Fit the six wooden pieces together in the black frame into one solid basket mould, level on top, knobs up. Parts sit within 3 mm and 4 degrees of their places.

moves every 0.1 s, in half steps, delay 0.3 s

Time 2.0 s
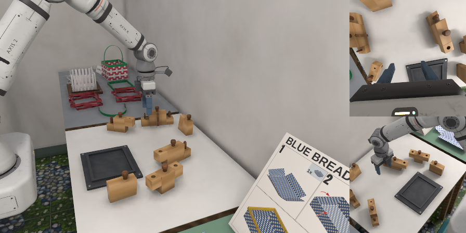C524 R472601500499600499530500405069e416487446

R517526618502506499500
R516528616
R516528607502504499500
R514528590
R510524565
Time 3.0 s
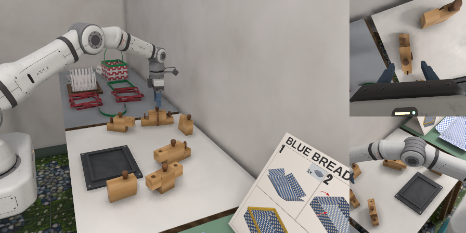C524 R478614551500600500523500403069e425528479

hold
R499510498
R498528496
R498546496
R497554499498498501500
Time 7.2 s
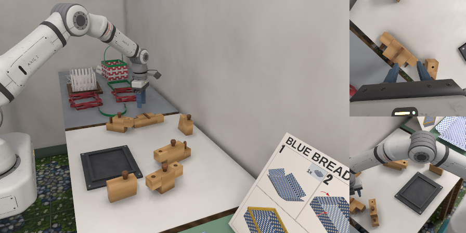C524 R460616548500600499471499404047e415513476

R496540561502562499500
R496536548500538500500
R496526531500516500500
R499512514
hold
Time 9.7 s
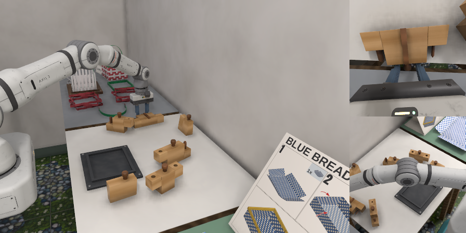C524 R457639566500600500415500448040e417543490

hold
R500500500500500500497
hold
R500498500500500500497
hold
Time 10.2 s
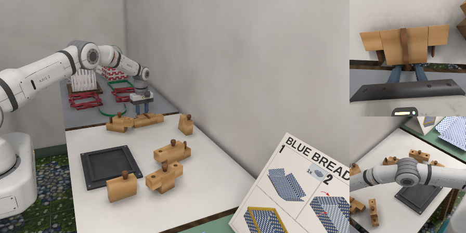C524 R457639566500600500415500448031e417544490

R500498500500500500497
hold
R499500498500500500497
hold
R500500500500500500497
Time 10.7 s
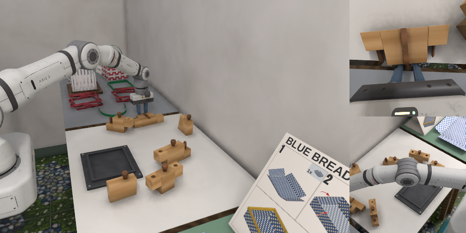C524 R457639566499600500415500448025e417544490

hold
hold
R500500500
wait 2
R501492497
R503482496
R504470491
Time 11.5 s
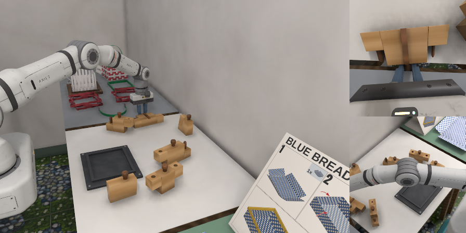C524 R457639566499600500415499448020e417544490

R509462486
R512456480
R515456474
R519460467
R520464465
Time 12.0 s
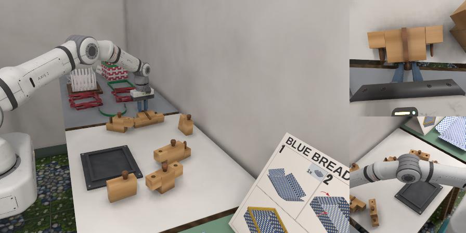C524 R459633564499600500415500448020e417539489

R521472464
R518478466
R514486472
R512490480
R506496490
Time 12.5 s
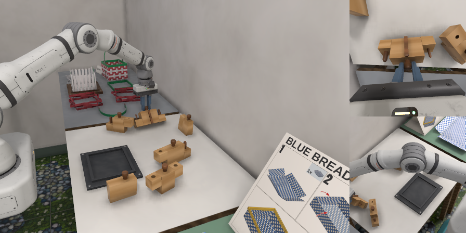C524 R464624555499600500415500448020e419528483

R501498497
hold
hold
R501498497
R503498494
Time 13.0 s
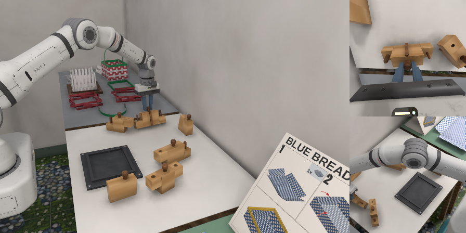C524 R466622551499600500415499448020e420524480

R504500491
R506500490
R505502488
R505504488
R505504488
R506502490
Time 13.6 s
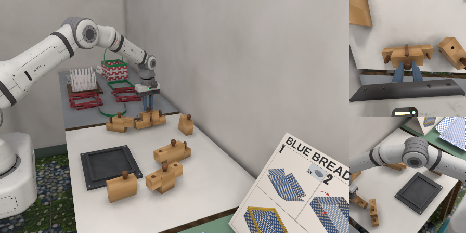C524 R467622550499600500415500448020e420523480

R504502491
R504502491
R502500492
R502500495
hold
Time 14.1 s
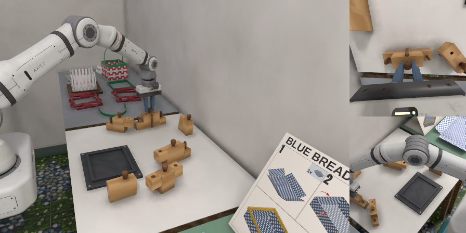C524 R469623547499600500415500448020e421522478

hold
hold
R500500500499500498490
R500498500499500498490
R500482500500500500490
R500460500
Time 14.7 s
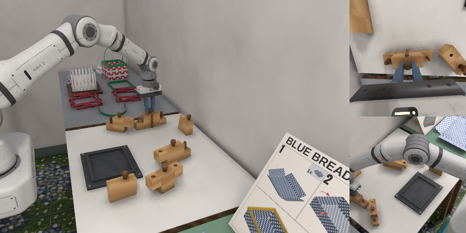C524 R469623546499600500415500448020e422521478

R500428500
R498404496
R493388488500496500500
R487388471500490500500
R473410442500480500500
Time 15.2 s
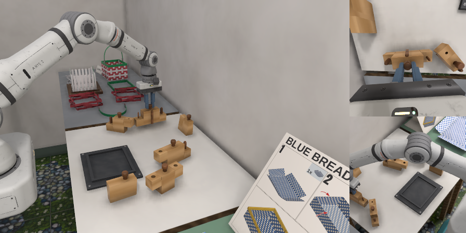C524 R469615546500600500415500448019e420518476

R460438412500468500500
R452466394499454498500
R450488389501446497500
R450506389500442500500
R450516389498440501500
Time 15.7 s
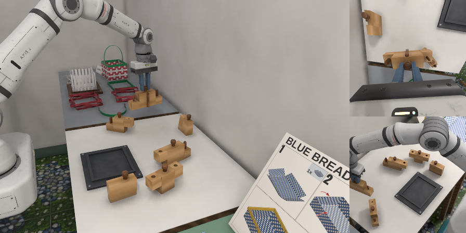C524 R464591534500600500423500436019e413498464

R450524389500440500500
R449530391500442500500
R449534391500442500500
R452538392500440500500
R452540394500440500500
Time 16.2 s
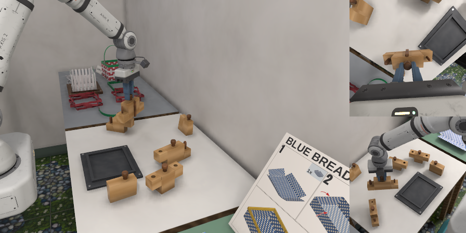C524 R451592504501600502467502406019e402480444

R453542396500444500500
R453544398498452501500
R454546400498460501500
R460542412500474500500
R470538430500486500500
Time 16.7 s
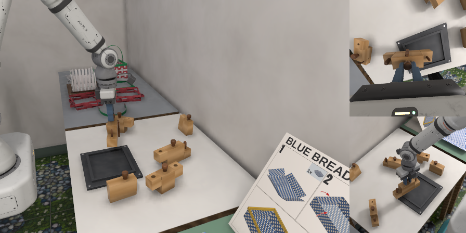C524 R439603475500600504520504402019e396473430

R480530454
R489522474498498501500
R495512491
hold
hold
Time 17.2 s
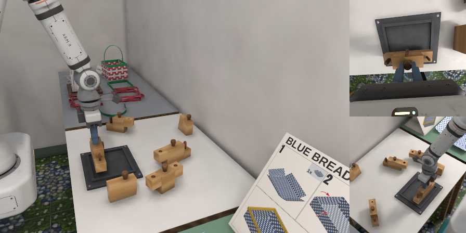C524 R430614454499600504540504409019e397472426

hold
R499498498502500499500
R497500499503500496500
R497502499
R499506498
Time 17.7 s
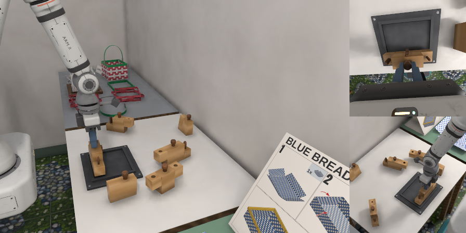C524 R429616453499600503541503409019e398473427

R501508497
R501504497
R501502497
R498504501496500497500
R497506504495500498500
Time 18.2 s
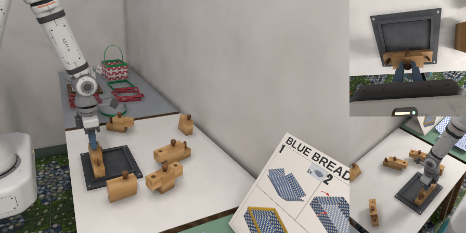C524 R429617453500600504541504409019e399473427

R495506503496500497500
R496506500
R497504499500500500500
R497502499
R500500500
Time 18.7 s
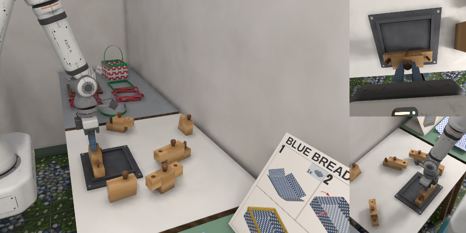C524 R428619453502600501541501409019e399474429

hold
R500500500
R500500500500500500500
hold
hold
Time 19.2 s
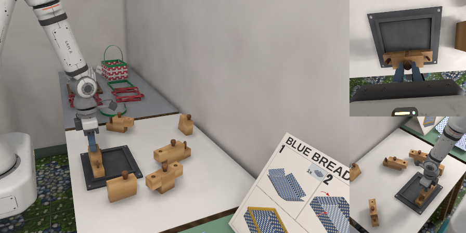C524 R428620453502600501541500409019e400474430

R500500500500500500510
R500500500500500500509
hold
hold
R500492500
R500476500
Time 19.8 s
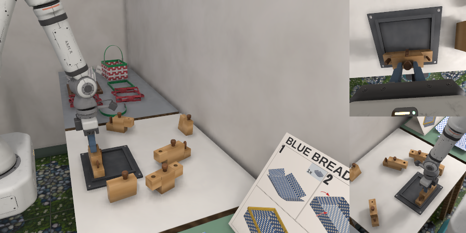C524 R428620453502600501541500409028e400474430

R500452504500494500500
R500426513500484500500
R502416533500466500535
R504424559498444501500
R510444578498426501500
R512466586498416501500
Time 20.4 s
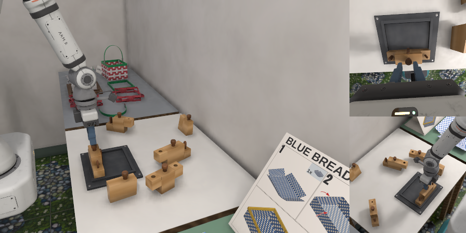C524 R428610454502600501546500411028e391470423

R509486586500414500500
R509498586500412500500
R510506587500412500500
R510512587500412500500
R509516586500412500500
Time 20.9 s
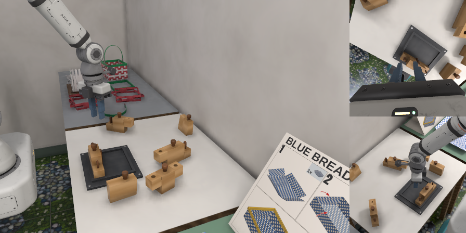C524 R430597474500600501591500458028e387470425

R510520583499412498500
R510524583499412498500
R510526583500412500500
R509528586500414500500
R511534589502418499500
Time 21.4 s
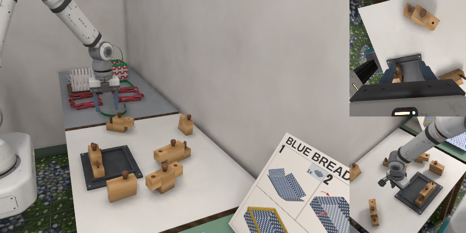C524 R432601497500600500592500538063e395477441

R511538589502432499500
R509538581500452500500
R507532564500472500500
R505524543502488499500
R503514523
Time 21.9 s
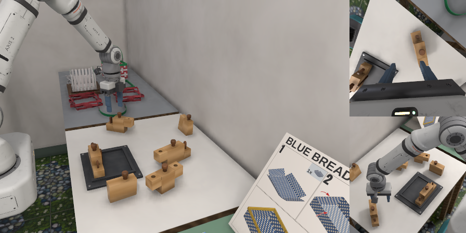C524 R435609520500600500541500591063e401488459

R500506509
hold
hold
hold
hold
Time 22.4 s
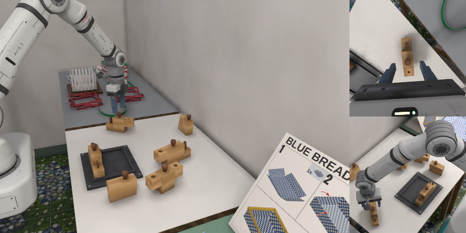C524 R436615531500600500529500596063e403496468

R502516499
R502536499
R500550500
R500550500
R500544500
R500536500500500500460
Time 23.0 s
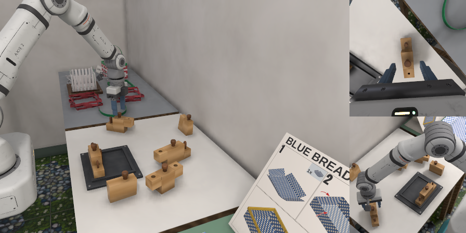C524 R436619531500600500529500596063e404497469

R500524500500500500460
R500514500500500500460
R500506500500500500460
R500502500500500500460
R499500498500500500461
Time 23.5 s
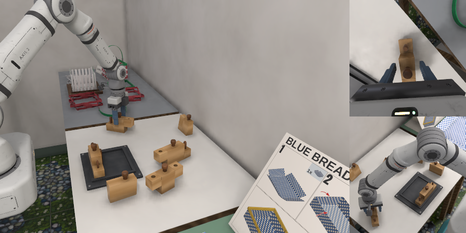C524 R436630531500600500529500596057e406503473

hold
hold
hold
R499482498
R500462491500502500500
R504444464500514500500
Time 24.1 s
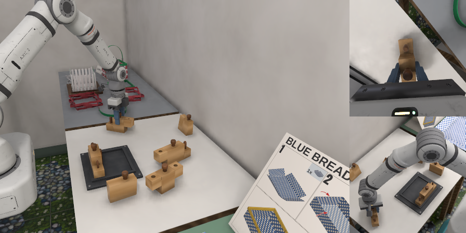C524 R436630531500600500529500596035e406503474

R507438433500528500500
R510442413500550500500
R510450404500572500500
R510462404500584500500
R509468407500588500500
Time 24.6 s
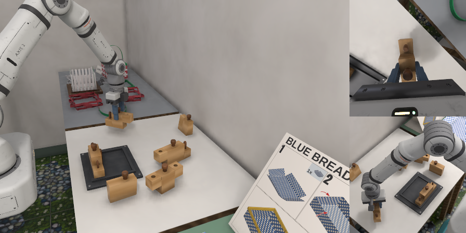C524 R437620523500600500539500592035e404495466

R510474408500588500500
R511478410500590500500
R510480408498590501500
R510482408498590501500
R509486407500588500500
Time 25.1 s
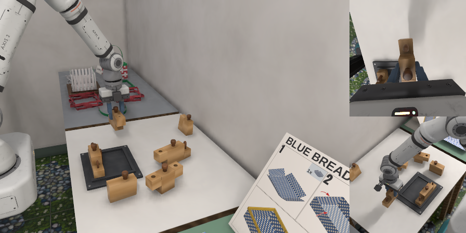C524 R440610499501600501591499541035e402482448

R509488407500588500500
R509492407498590501500
R511498406498588501500
R512506399500582500500
R512516396500572500500
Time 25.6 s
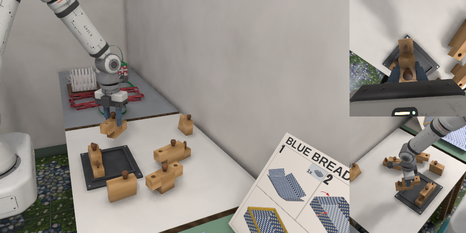C524 R443606474500600500592500460035e399475433

R510532413500550500500
R507546437498530501500
R504546466
R502534487
R499516498
